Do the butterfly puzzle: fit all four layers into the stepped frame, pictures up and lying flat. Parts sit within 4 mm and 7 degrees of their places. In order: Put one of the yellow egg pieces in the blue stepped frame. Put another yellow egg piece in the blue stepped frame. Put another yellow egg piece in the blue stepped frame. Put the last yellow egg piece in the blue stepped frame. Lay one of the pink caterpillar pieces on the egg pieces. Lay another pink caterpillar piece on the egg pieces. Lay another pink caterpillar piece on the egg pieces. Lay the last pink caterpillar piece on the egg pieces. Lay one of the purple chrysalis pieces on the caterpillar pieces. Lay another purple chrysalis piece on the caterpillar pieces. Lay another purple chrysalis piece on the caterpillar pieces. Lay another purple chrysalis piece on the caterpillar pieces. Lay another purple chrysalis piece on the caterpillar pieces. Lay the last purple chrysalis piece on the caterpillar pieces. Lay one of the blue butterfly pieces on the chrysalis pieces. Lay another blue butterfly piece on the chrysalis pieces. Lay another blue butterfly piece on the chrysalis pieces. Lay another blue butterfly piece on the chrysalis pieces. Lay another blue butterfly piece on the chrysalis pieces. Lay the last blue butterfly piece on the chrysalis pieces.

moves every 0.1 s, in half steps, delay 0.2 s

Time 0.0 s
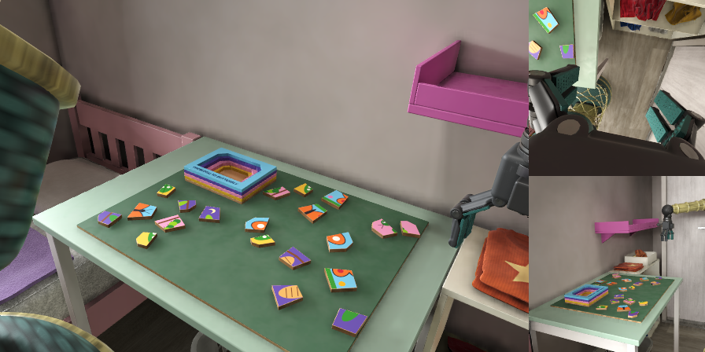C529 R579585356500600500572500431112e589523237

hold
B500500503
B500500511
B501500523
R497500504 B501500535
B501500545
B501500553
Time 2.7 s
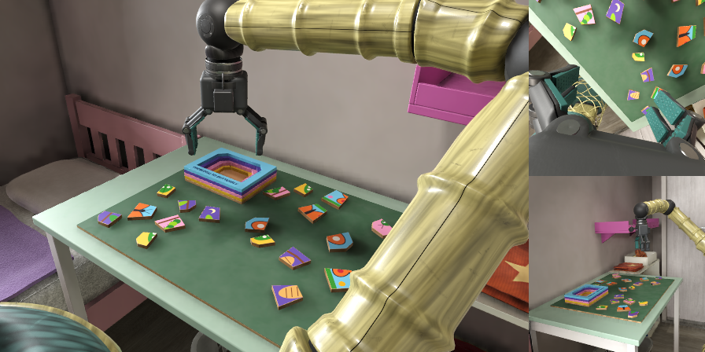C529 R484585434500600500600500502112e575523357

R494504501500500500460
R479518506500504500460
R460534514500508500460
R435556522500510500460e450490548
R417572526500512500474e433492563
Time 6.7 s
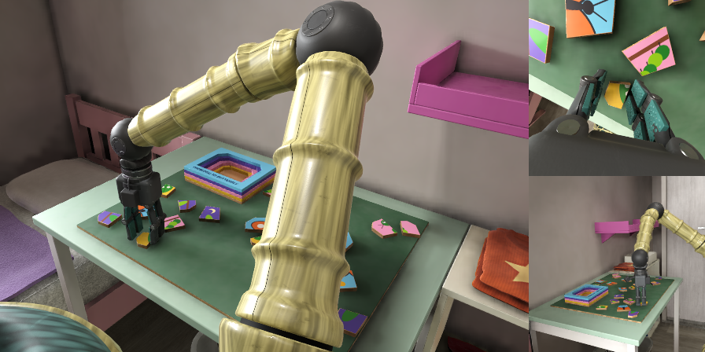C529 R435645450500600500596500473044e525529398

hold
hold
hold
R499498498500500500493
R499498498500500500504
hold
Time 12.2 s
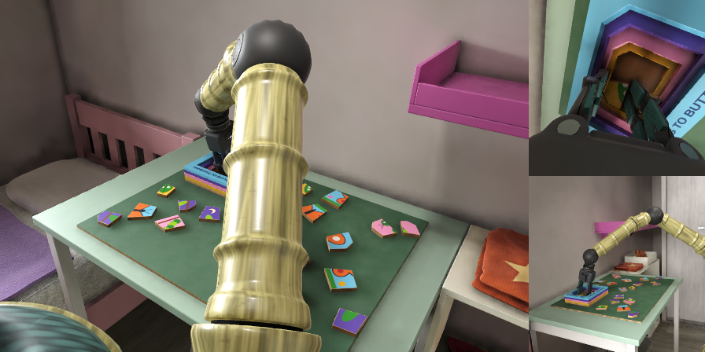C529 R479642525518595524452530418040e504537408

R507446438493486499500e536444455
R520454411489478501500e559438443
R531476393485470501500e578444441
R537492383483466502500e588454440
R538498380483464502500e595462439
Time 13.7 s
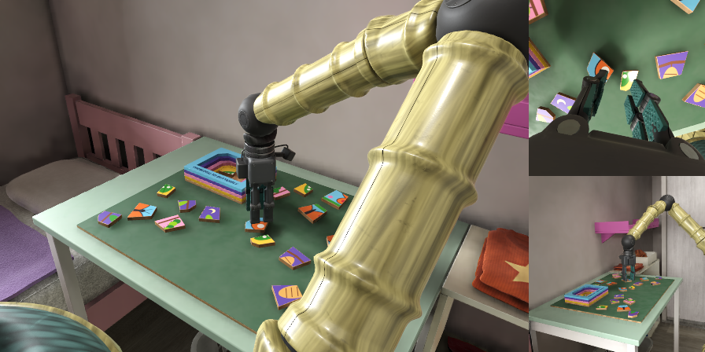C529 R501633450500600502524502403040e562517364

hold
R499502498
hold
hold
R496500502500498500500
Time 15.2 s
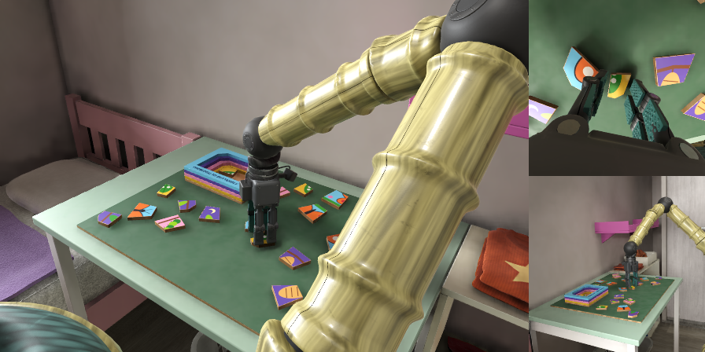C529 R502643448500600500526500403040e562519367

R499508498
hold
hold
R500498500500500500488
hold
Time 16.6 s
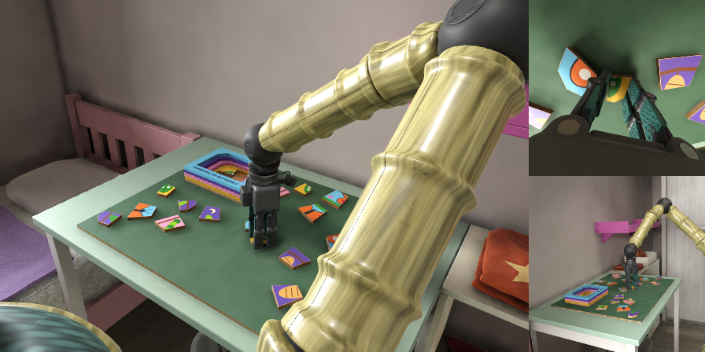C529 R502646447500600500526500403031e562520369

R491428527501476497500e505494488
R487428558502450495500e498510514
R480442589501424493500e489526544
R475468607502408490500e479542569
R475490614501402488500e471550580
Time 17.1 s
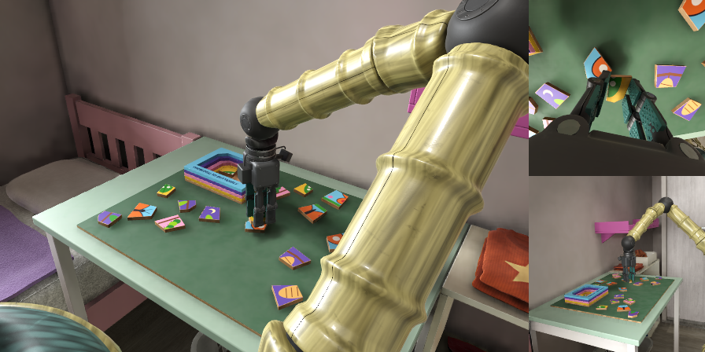C529 R500630456502600502552500414031e562521370

R475500614501400488500e463552582
R474504612500402487500e458552577
R474504609497404486500e453552575
R474504609497404486500e449552573
R472504608495406485500e445552568
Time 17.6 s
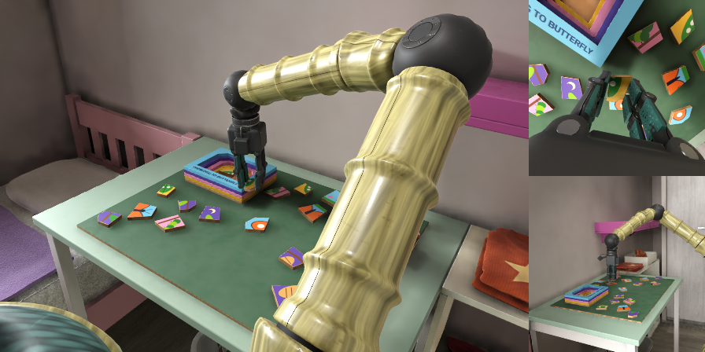C529 R495627483510599505597492479031e554532387

R473508606494408483500e438556567
R474512605494410483500e435556562
R481530586495426487500e446554552
R486544561495446489500e460550540
R492542533499468494500
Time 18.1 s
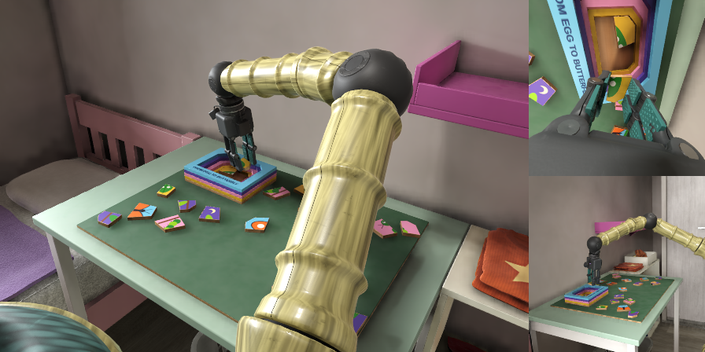C529 R488629515518598510573480566031e536550409

R496528513
R498512501
R497504499500500500500
R500502500
hold
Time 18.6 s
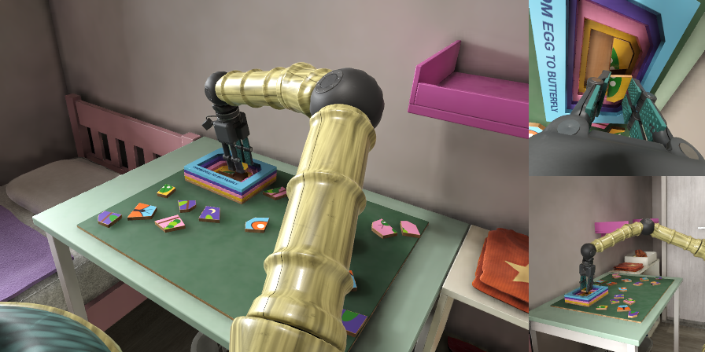C529 R486636521519597512558478579031e533555412

R502500499
hold
hold
hold
R500504500499498498500
R500512500496498497500
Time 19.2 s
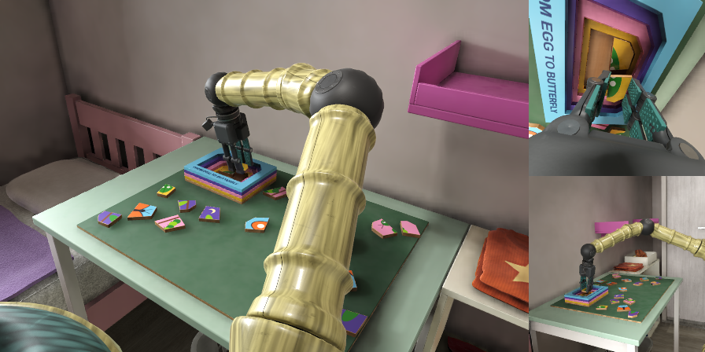C529 R486636521519597512558479579031e533555412

R500518500496498497500
R500518500
R499514498
R499508498
R498502501
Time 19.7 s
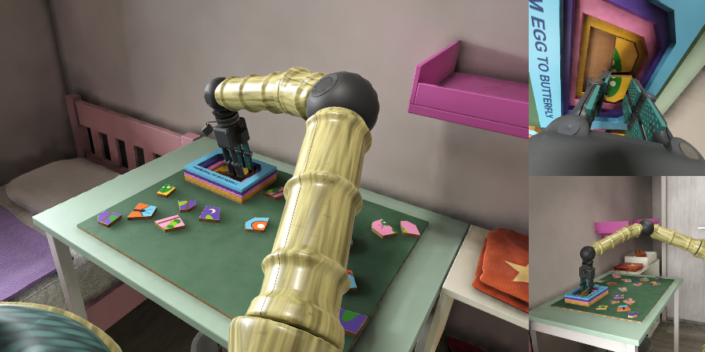C529 R486641521521597511556479580031e532557413

R497500504
R496500502505500502500
R500500500511498504500
R503500496512498505500
R499500498510498506500
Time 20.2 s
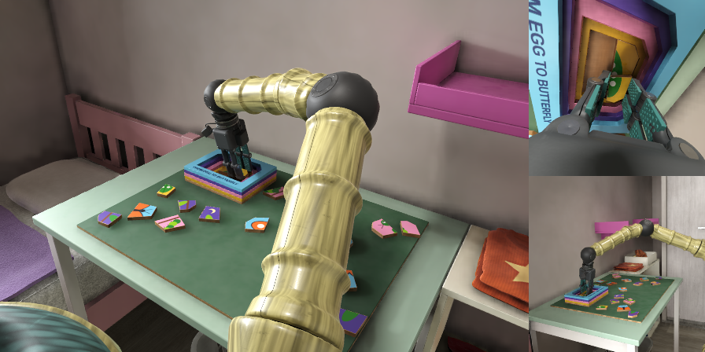C529 R486641521520597515556477579031e533556412

R496500497507500505500
R499500498505500502510
R502500499503500501505
hold
hold
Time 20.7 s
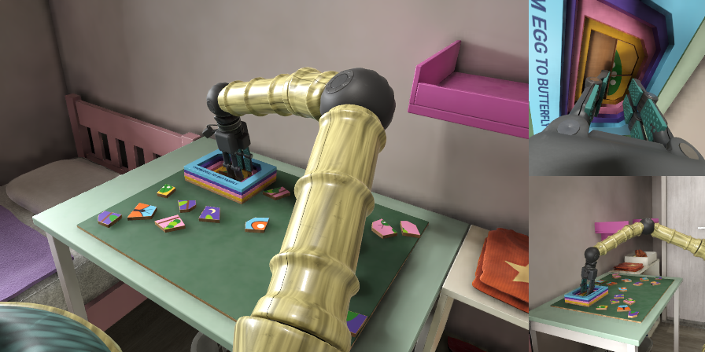C529 R486641521516596521556474578041e537554410

R499500498
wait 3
R498488496
R492474493501502502500e504492496
R474456484500512504500e496482493
R453448477500528509508e481474494
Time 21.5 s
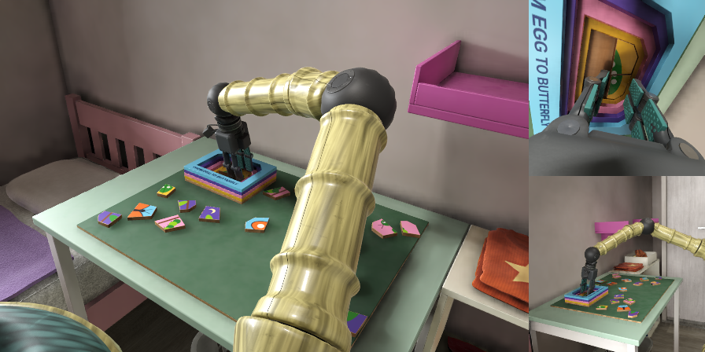C529 R486640520516597521557474578036e538553410

R419462469498550514500e460474500
R397484465495570521500e444482508
R383496463493582521500e432486512
R380498462493586521500e428490514
R382500461491586518500e428492512
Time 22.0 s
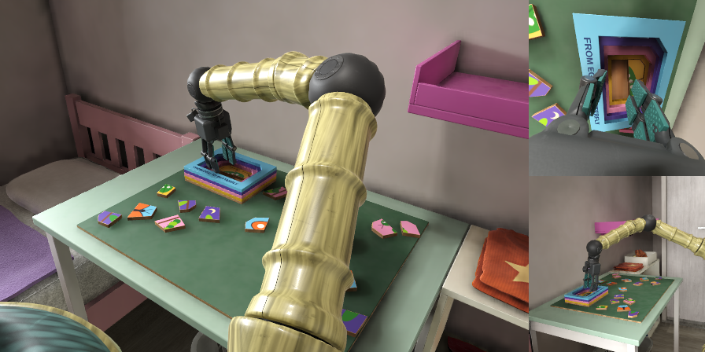C529 R467631513510599513587485546044e526547410

R387504463490582516500e429494511
R411518471490564512500e445502510
R439530481493544508500e461510511
R469530491496524504500e480512510
R489524496
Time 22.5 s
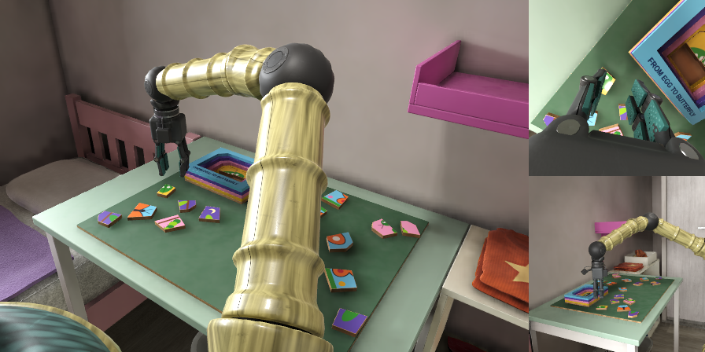C529 R439634504502600501598499479044e510547413

R499512498
hold
hold
hold
R502500499500502500500
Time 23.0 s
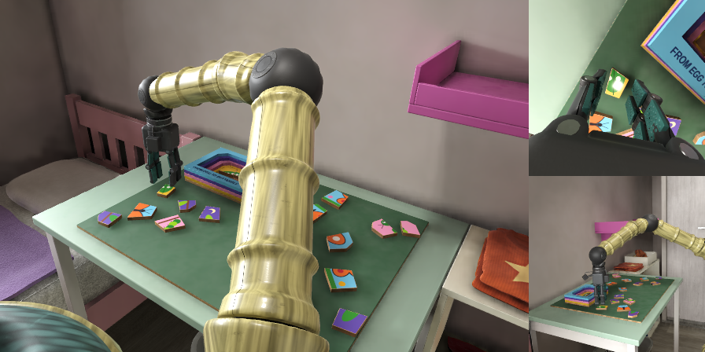C529 R436638503500600500596500473044e509548414

hold
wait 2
R500506500
R502514499
R502522499
R503524501500502500500
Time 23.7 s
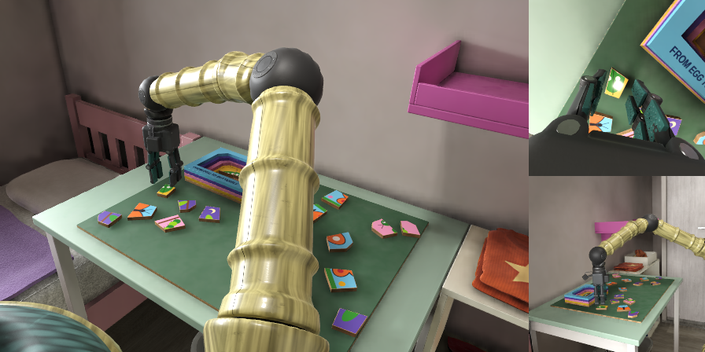C529 R436638503500600500596500472044e509548414

R502524499
R502520499
R500512500
R500506500
hold
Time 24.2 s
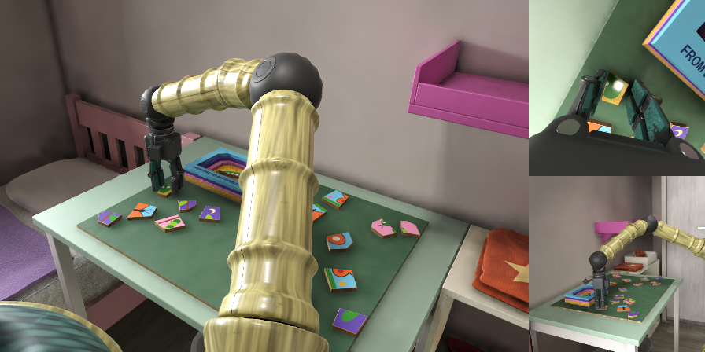C529 R437645503500600500596500471044e509550415

hold
R497498499501500502488
hold
R500500500500500500500
hold
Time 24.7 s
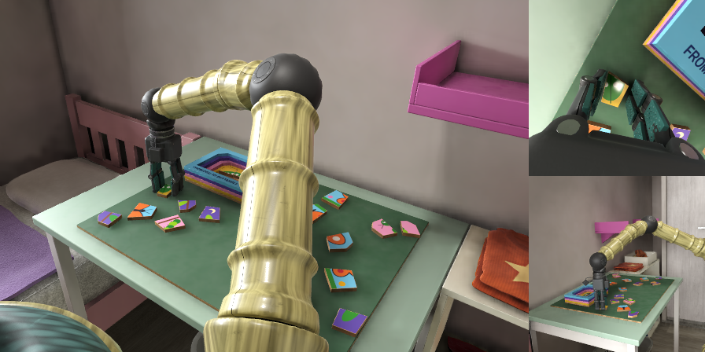C529 R437645503500600500596500471044e509550415

R500500500
R500500500500500500496
hold
hold
R500490500
R502476499500502500500e505496497
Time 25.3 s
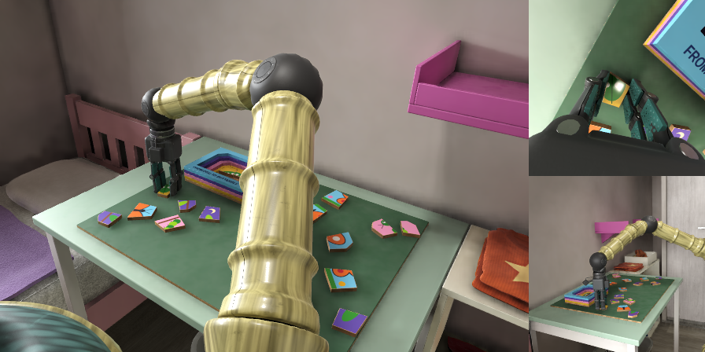C529 R437645503500600500596500471035e509550415

R509450504498514501500e509486491
R523430511496530502500e509476487
R541428520493558504500e512476485
R560444526488582506500e517486489
R569468535485596505500e516498496
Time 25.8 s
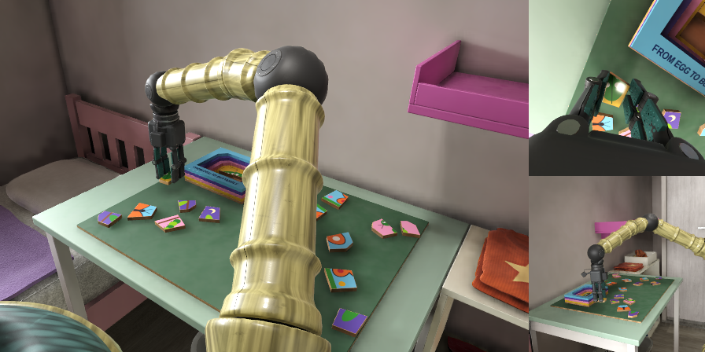C529 R442632505498600498586501449035e512546412

R574488536484604504500e513508504
R577500537480606501500e510514506
R582500537478606500500e509520509
R576504535477602498500e506526512
R567512531478592496500e505530513
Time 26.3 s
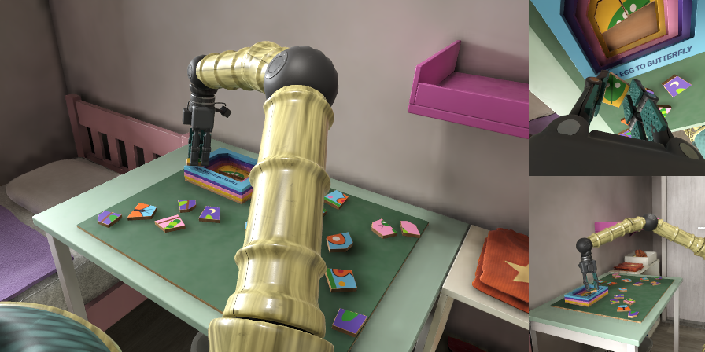C529 R460628514488599489517491402035e515547413

R552528523481570494500e501532515
R534540514487546496500e503530514
R517536507494524496500
R504524503
hold
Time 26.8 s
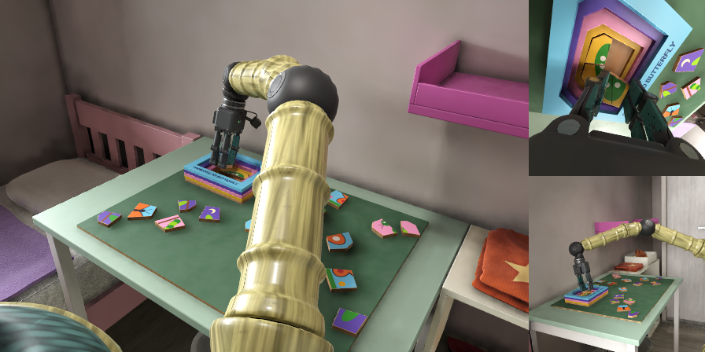C529 R475635520481597482453475416035e516556417

R499502498
hold
hold
hold
R496502502494500496500
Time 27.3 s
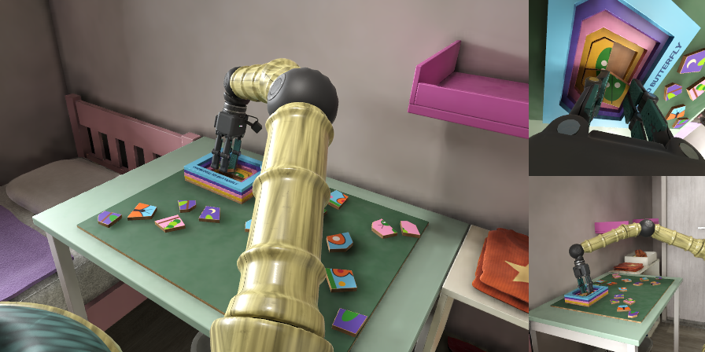C529 R475636520481597483452476416035e516556417

R497504504489500492500
R497510504488500490500
R500510500489500492500
R502512499493500495500
R502514499
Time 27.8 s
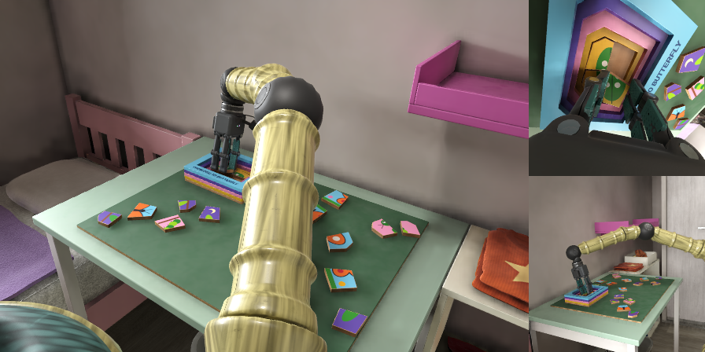C529 R475638521487596475451472418035e509562420

R497510499
R497504499
R498502501
R501500502
R502500504
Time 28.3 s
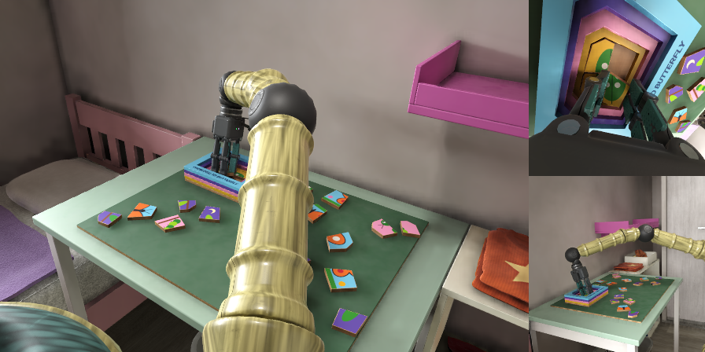C529 R475640521488596474450471418035e508564421

R503500505
R501502502505500497500
R501502497510500497500
R501502497513500498500
R499502498511500499500
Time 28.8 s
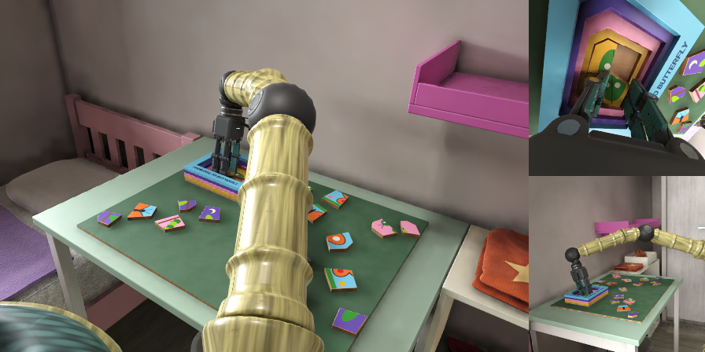C529 R475640522489596476450474417035e508564421

R499500498509500500500
R499500498504500500510
R500500500502502499505
hold
hold
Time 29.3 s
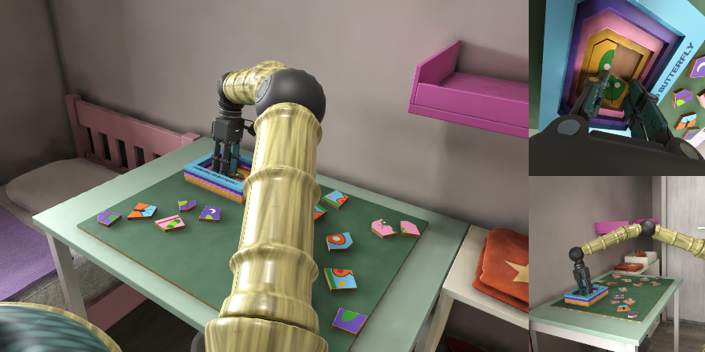C529 R475641521490598484449481416046e511557418

hold
hold
hold
hold
hold
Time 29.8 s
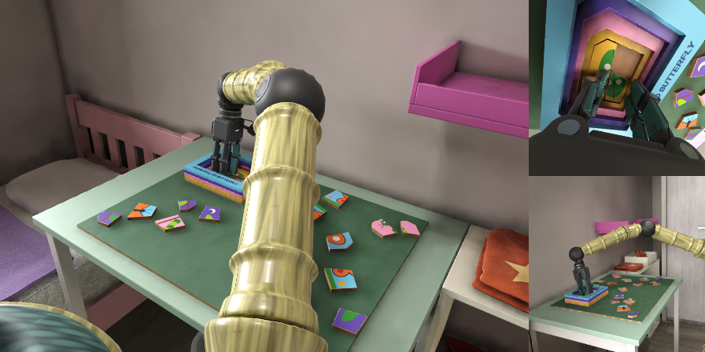C529 R475641521490598484449481416040e511557418

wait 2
R501490502
R505478502
R518460500502502499500
R537450497501508497514e523476484
R563460488504516494500e544464476
R586482479505522493500
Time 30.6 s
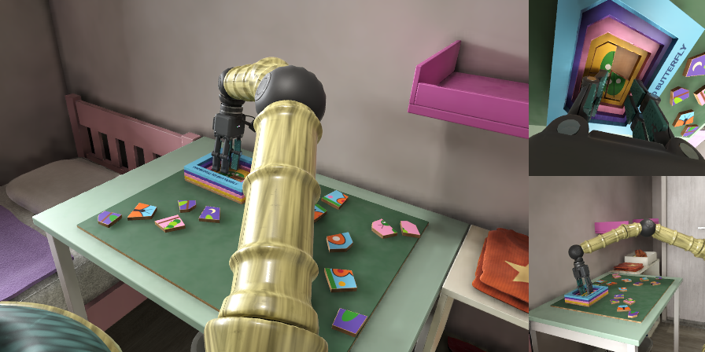C529 R477637521490598484449481416040e512555417

R604492470507526492500
R611496466506530490500
R614498465508532489500e565450451
R616500464509530491500e564456450
R613500463507528492500e556462451
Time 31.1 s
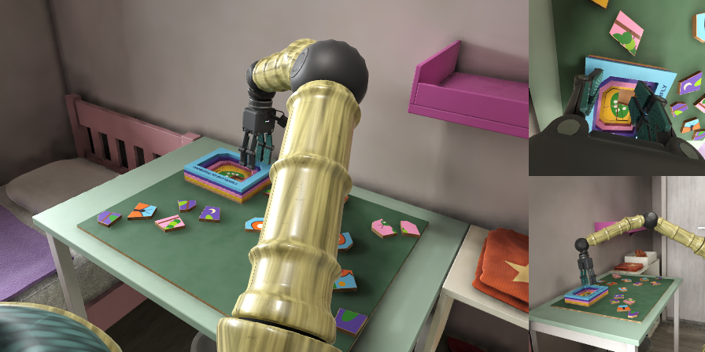C529 R504631514494600492429490431054e530540405

R601504469507528492500e546470459
R574518478506520495500
R548532485503512496500
R523530493501506497500
R505520497
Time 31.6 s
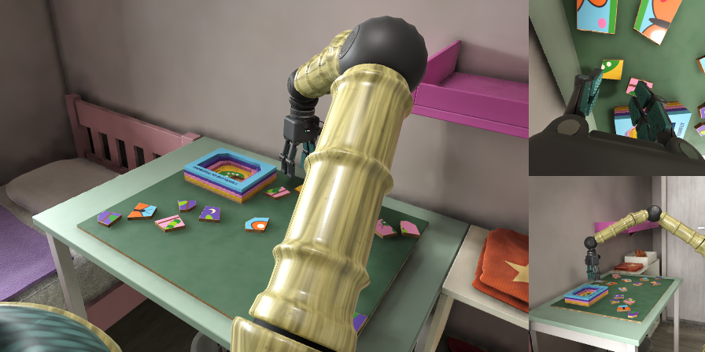C529 R529634506499600500414499449054e542533396

hold
hold
R500500500
R500500500
R498500501
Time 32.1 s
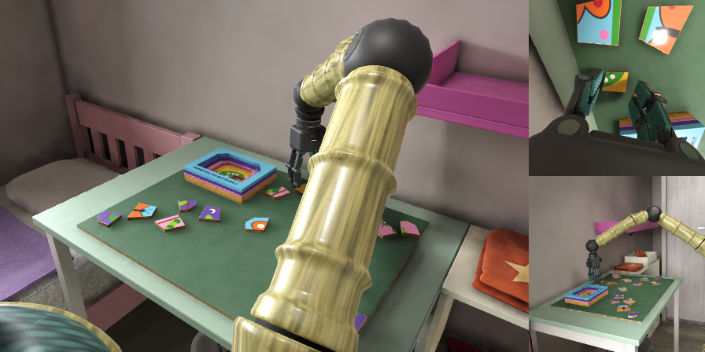C529 R531638506500600500413500450054e542534396

hold
R497498499
hold
hold
hold
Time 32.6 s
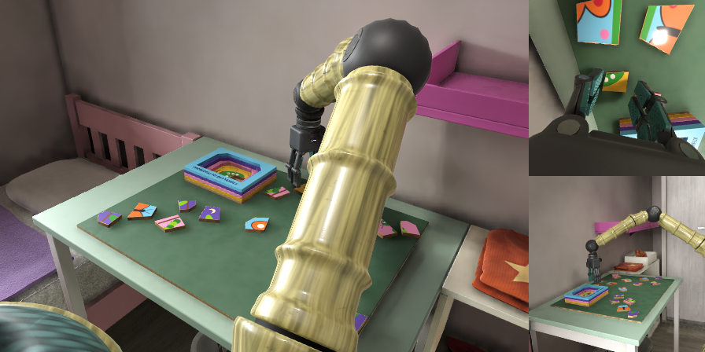C529 R531638506500600500413500450054e541534396

R500506500500502500500
R500514500
R502522499
R501526497
R499524498
R497518499e504510504
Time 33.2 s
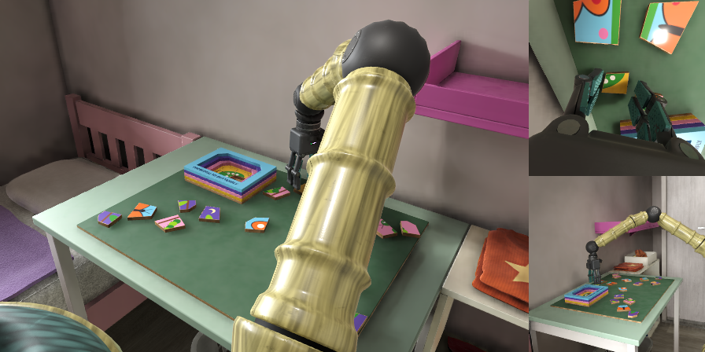C529 R531641506500600500413500451054e541535397

R498510501e505506502
R500506500e503502501
hold
R499500498
R499498498500502500489
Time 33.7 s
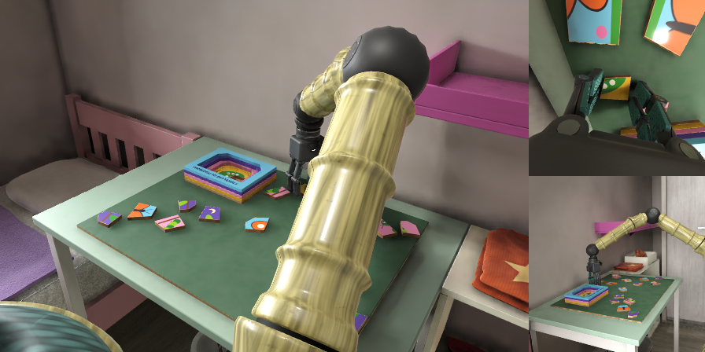C529 R531646506500600500413500451054e542537398

hold
hold
hold
hold
R500498500500498500496
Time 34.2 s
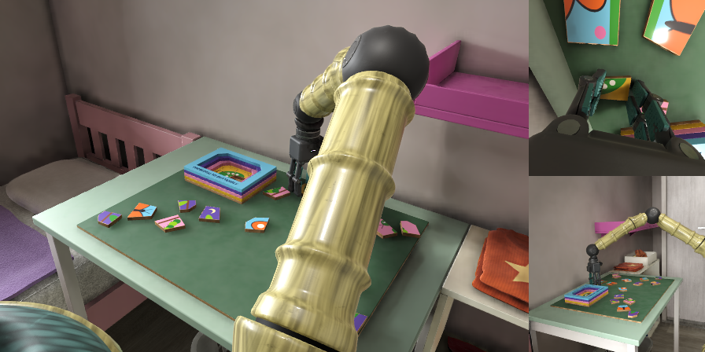C529 R531645506500600500412500452046e542537398

hold
hold
hold
R497490499
R496476500500498500500
R486452503499488498500
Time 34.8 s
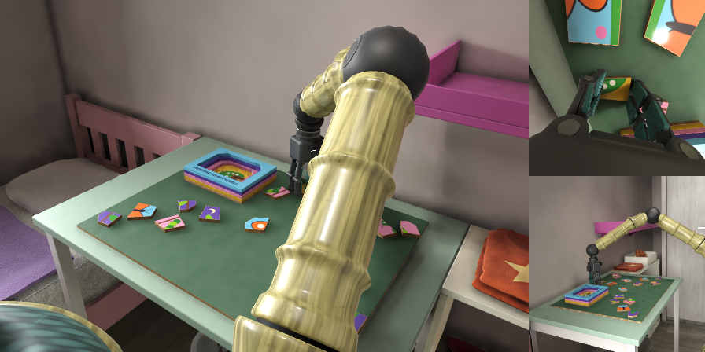C529 R532645506500600500413500451046e542537398

R471432505497472499500e494488492
R446430509493444499500e490500503
R426440513489420501500e479512520
R408466517486406503500e468528534
R399488517485398505500e462542544
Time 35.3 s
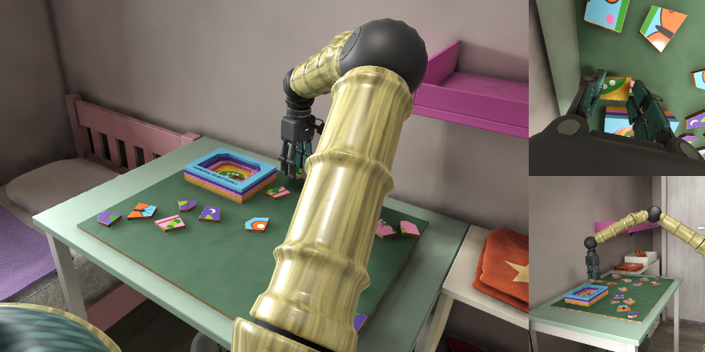C529 R523630507501600497432498427046e540534397

R397500518484394508500e455548548
R399502517484394513500e451552549
R402506518485400514500e448554549
R410514516485408514500e448556544
R429530511488430513500e458550537
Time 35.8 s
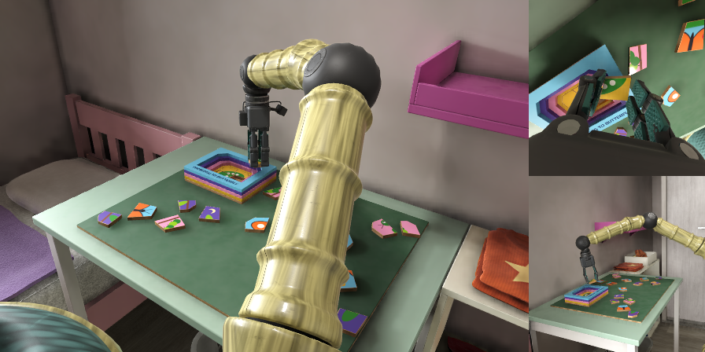C529 R494628513503598483530483406046e526547410

R454542507493454508500e472542525
R479536504497476504500
R492522502499492503500
R497508499
R499502498
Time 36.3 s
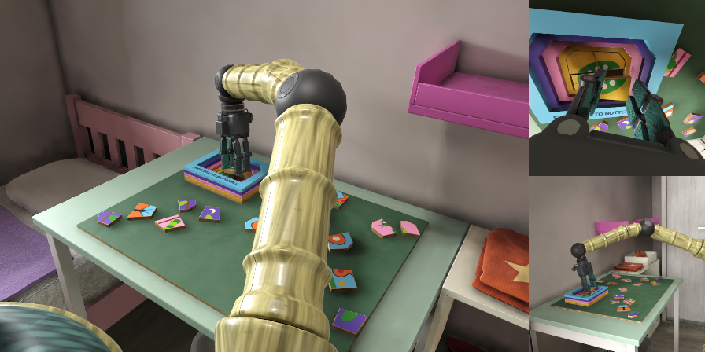C529 R483635515505597478564480426046e520556416

hold
hold
R502500499
hold
hold
hold
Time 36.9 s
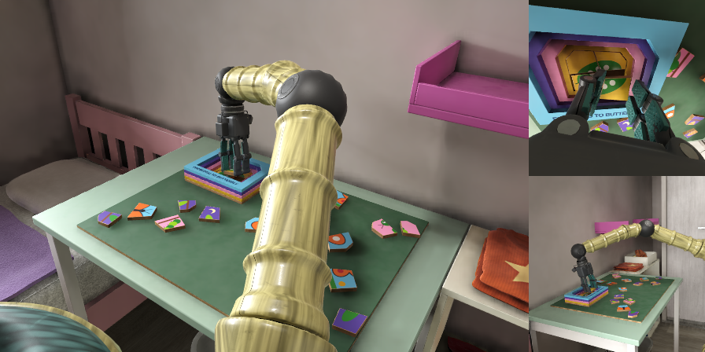C529 R483636515505597478564480426046e520557417

R500504500503498501500
R502510499504496503500
R501516497503496501500
R499518498503498501500
R500514500
R502506499
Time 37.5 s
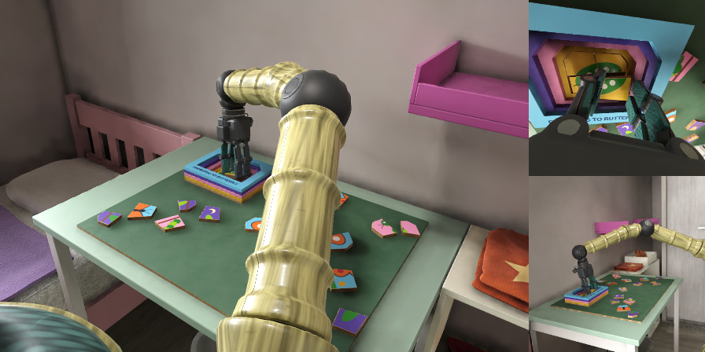C529 R483639514504598480566482427046e521557416

R500502500
R499500503
R498500505
R496500506
R496502502503500496500
